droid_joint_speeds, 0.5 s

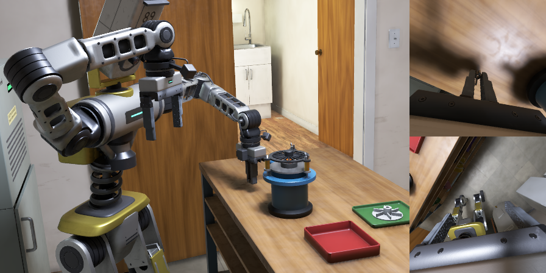R joints 144 48 -104 119 -46 97 -111, 295 -170 1224, 0 0 -100, 0 -100 0, 110. L joints 98 98 -120 125 -104 73 86, 273 401 902, 0 0 -100, 83 -56 0, 13. Torso joints 460. Base. Camera 894 -1154 1497, -44 86 -25, 90 44 -6

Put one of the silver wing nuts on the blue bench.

[0.00, 0.00, 0.00, 0.00, 0.00, 0.00, 0.00, 0.00, -0.06, -0.02, -0.05, -0.05, -0.05, -0.11, -0.01, 1.00, 0.000, 0.000, 0.000, 0.000]
